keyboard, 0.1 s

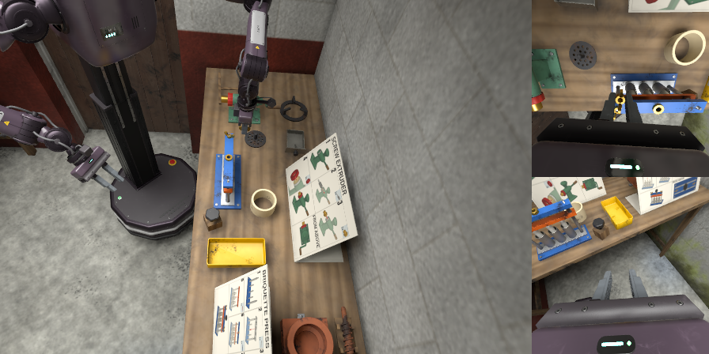R -383 944 552, 66 71 -26, -36 -1 -93, 31. L 30 934 823, 0 100 -1, -5 -1 -100, 17. Base. Camera 1162, 10 83 54, 99 -12 0

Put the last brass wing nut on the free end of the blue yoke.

R> s1 L> s1 x17 B 9 -17 0.0
